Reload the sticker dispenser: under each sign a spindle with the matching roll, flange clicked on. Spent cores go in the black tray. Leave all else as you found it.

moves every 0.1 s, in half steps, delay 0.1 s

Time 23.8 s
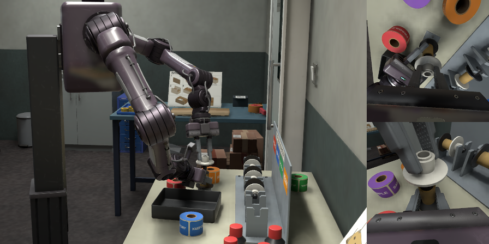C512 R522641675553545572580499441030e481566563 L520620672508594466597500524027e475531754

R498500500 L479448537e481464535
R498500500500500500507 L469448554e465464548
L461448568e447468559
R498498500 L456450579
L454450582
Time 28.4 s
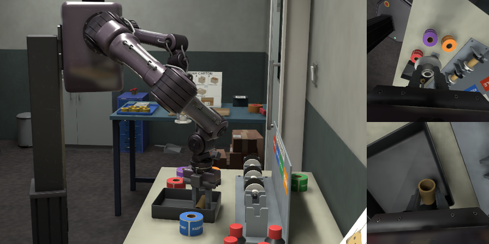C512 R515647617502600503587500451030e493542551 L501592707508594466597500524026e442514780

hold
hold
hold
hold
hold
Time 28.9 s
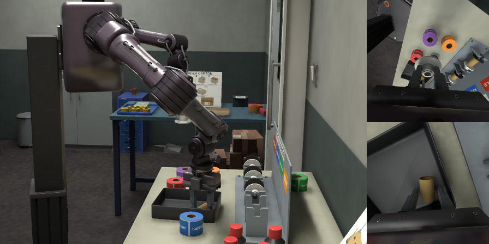C512 R515648617502600503587500451044e493543552 L501592707508594466597500524026e442514780

hold
hold
hold
hold
hold
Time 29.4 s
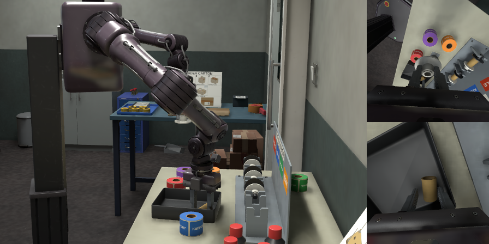C512 R515648617502600503587500451044e493543551 L501592707508594466597500524026e442514780

R498490498
R498478500
R499462506502500498500
R499452516503500497540
R503452540507502494540e516488507
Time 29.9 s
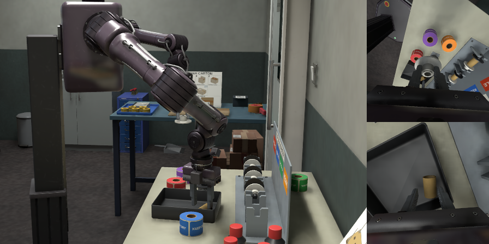C512 R516642618503600504587500451044e493542550 L501592707508594466597501524026e442514780

R506456566510504492540
R507468589514504491540
R508478605518506490529
R510482612520506488500
R510482610517506486500
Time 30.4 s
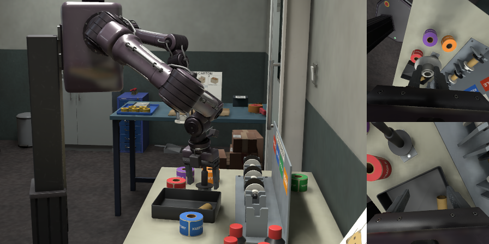C512 R518633641511598517585499447090e498543556 L501592707508594466597501524026e442514780

R510486610517506486500
R512490612519506486500
R514498610520506488500
R513504608520506488500
R514510610519506486500
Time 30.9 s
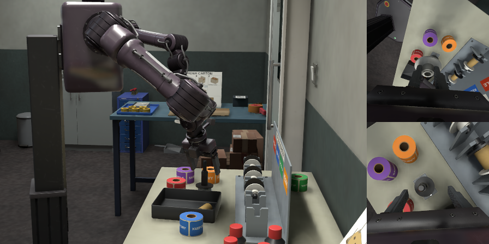C512 R521631672524591532581499442090e502552571 L501592707508594466597500524026e442514780

R515512607519506486500
R513512596518504488500
R511510579516504488500
R508506556512502491500
R505502532507500494500
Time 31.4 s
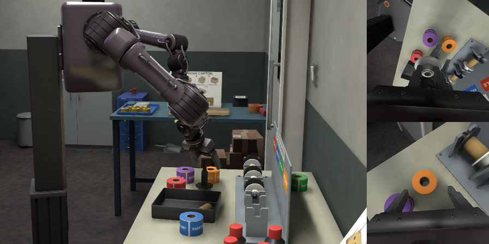C512 R525634699536582545578500438090e503558589 L501592707508594466597500524026e442514780

R503500512503500497500
R500500500
hold
hold
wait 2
R500502498
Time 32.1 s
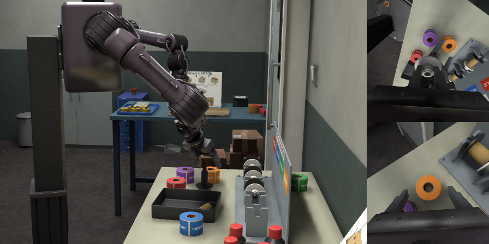C512 R525634702537580546578500438090e503559592 L501592707508594466597500524026e442514780

R502508500
R503518503
R506526507
R508532509
R508536509
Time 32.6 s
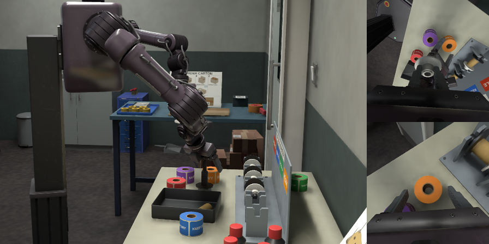C512 R527639703537580546578500438090e502559594 L501592707508594466597500524026e442514780

R508534509
R506528507500500500460
R505518503500500500460
R502510502502500500460
hold
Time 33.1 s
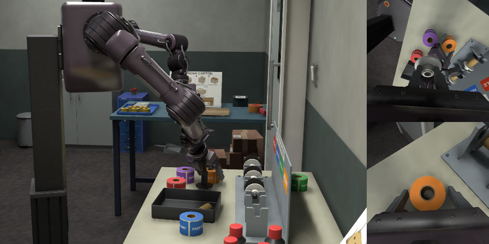C512 R529647706537581546578500438082e501561600 L501592707508594466597500524026e442514780

R499500496500502500460
R500498498500500500490
R498498498500500500490
R500498498500500500490
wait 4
R497490497
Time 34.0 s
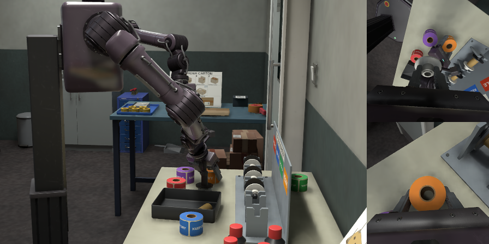C512 R529648706537580547578500438067e501562600 L501592707508594466597500524026e442514780

R497482495
R497466488
R494450481500498500500
R489434468500496500500
R486426454500494500500
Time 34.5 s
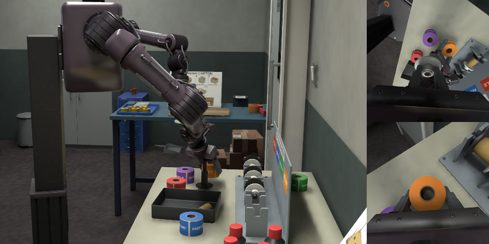C512 R528639703536581547579500439067e503560596 L501592707508594466597501524026e442514780

R485422442500494500500
R484420438500494500500
R482424434500492500500
R481430432500492500500
R482448434500494500500
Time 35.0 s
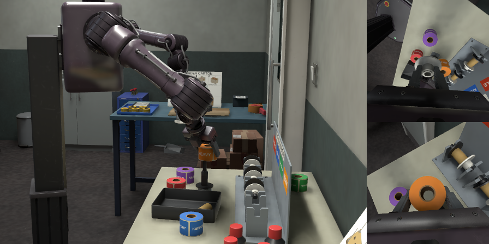C512 R524618687534580549583500444067e505551576 L501592707508594466597501524026e442514780

R483468440500494500500
R486488454500494500500
R491504467500496500500
R494512483
R497510495
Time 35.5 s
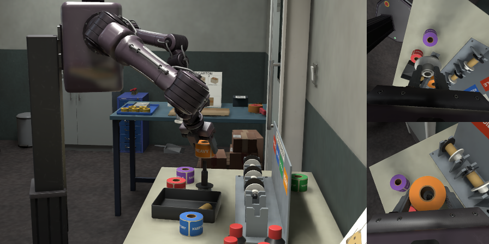C512 R521614674531580551585500448067e501545562 L501592707508594466597500524026e442514780

R498506498
hold
hold
hold
R498502498
R498506500
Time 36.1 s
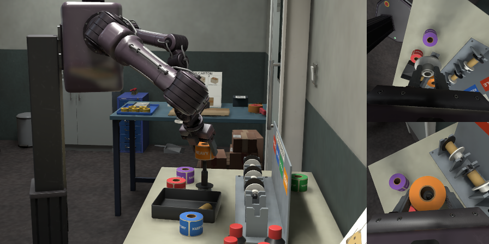C512 R521615674531580551585500448067e501545561 L501592707508594466597500524026e442514780

R498516500
R498526500
R498532500
R498536498
R497536497
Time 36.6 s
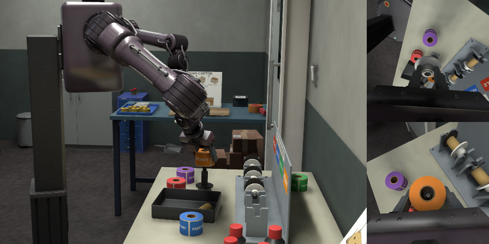C512 R521622674531580550585500448067e500547562 L501592707508594466597500524026e442514780

R500534498
R498534498
R496536499
R498538498
R500538498
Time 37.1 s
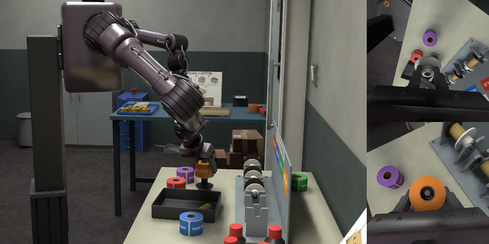C512 R521633674531580551585500448067e498551564 L501592707508594466597500524026e442514780

R500532498
R498526498
R498516498
R498508498500500500515
hold
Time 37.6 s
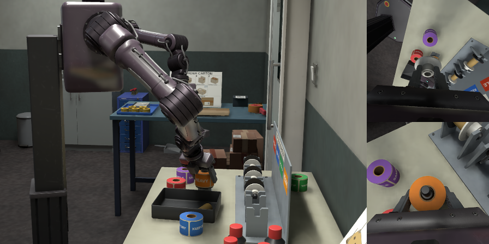C512 R521640674531580551585500448067e498554567 L501592707508594466597500524026e442514780

hold
hold
hold
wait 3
R500498498503500497500 L502504489
R500498498507502494500 L507510478e528502490
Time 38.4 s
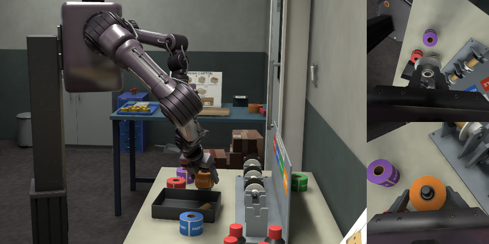C512 R521640674531581551585500448082e498554567 L501592707508594466597501524026e442514780

R498498498512504491500 L518520461e545508482
R498496498520504488500 L529528445e563512472
R502496498525506482500 L535538427498500498500
R502496498528508480500 L539542418
R502496500527506482500 L543544415498500498500
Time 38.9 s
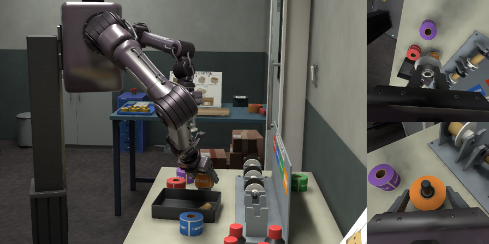C512 R521640675540569560583500445082e494556564 L507599695508594466597501524026e455517774

R500496500521506485460 L541546417
R498498502514504489460 L534546429
R498498500509502492460 L527544443498500498500
L517538464
L508532482
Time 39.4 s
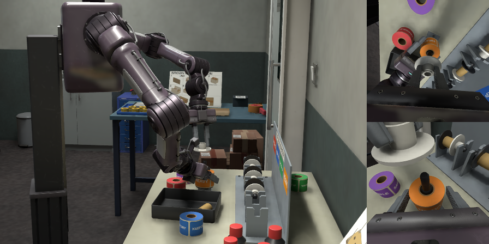C512 R522639675551552569581500441082e489560564 L518612675508593464597501524026e473527759

R498500502500500500460 L503522493
R498500502500500500490 L498514498
R498500500500500500490
R498500500500500500490
hold
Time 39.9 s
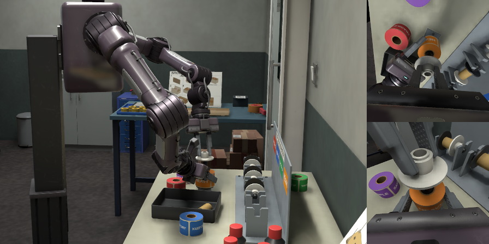C512 R522639675551551569581500441066e489561564 L520618672508593464597500524026e474530756

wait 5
L500500500
L500502500
L498506498
L498508498e505498495
L500508500
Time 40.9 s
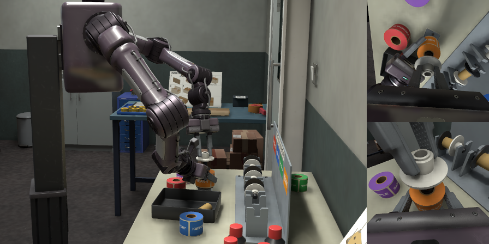C512 R522639675551551569581500441066e489561564 L520619672508593464597500524026e474531756

L500508500
L498510498
L498510500
L496510501
L496510501
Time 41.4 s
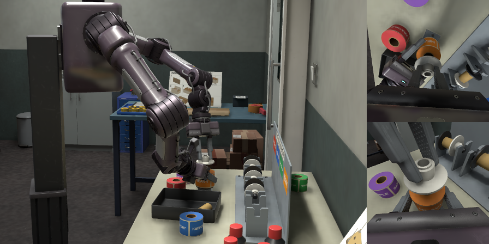C512 R522639675551551569581500441066e489561564 L520622672508593464597500524026e475531755

L498510500
L498510500
L498510500
L498510500
L498510500
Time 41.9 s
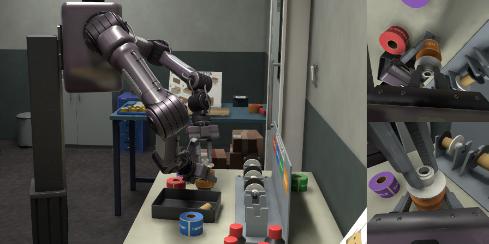C512 R522639675551551569581500441066e489561564 L520625672508593464597500524026e475533754

L498510500
L498510500
L498510500
L498510500
L498510500
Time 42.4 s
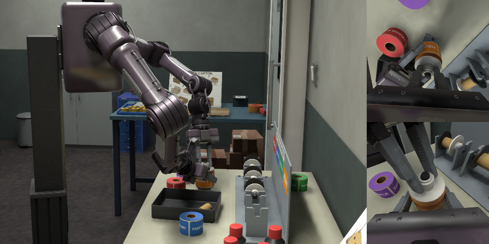C512 R522639675551551569581500441066e489561564 L520628672508593464597500524026e474534754

L498510500
L498512500
L498518500
L496522501
L497526503
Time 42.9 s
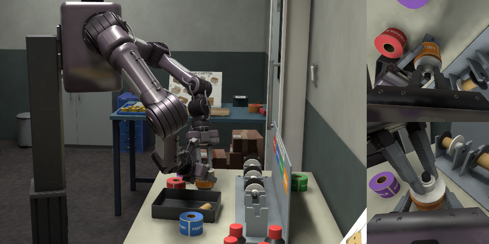C512 R522639675551551569580500441066e489561564 L520629672509592463597500524026e474535753

L497530503
L497532503
R500500500500500500500 L500500500502500500500
L498500502
hold
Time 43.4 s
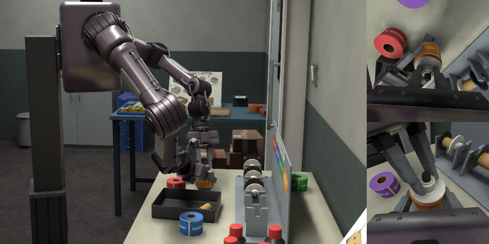C512 R522639675551551569581500441066e489561564 L520630672509592463597500524026e474536753

hold
hold
hold
L498498500502500502500
L498496500
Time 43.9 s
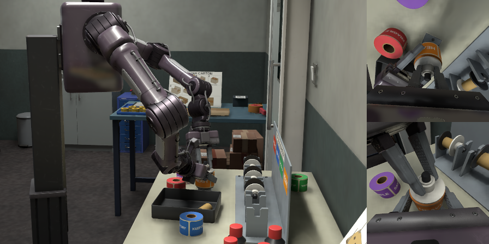C512 R522639675551551569580500441066e489561564 L520630672509592463597500524026e474536753

hold
hold
L496496501500500500522
hold
hold
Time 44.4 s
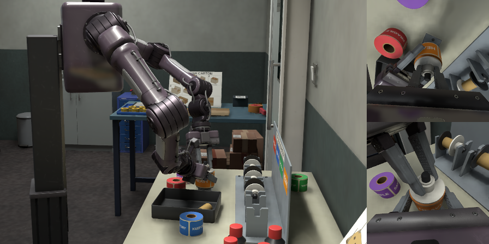C512 R522639675551551569580500441066e489561564 L520630672508593463597500524026e474536753

hold
hold
hold
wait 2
L498496500
L498488500
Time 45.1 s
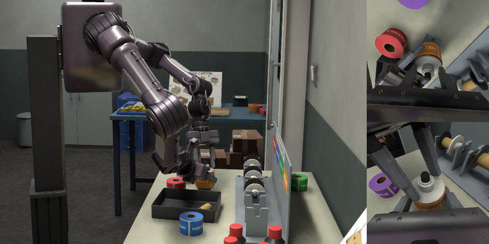C512 R522639674551551569580500441066e489561564 L520629672508593463597501524048e474535753

L498474502
L497458503
R500498500 L491450514502500500500
R498496500 L482450530
R498486500 L470460550502500500500
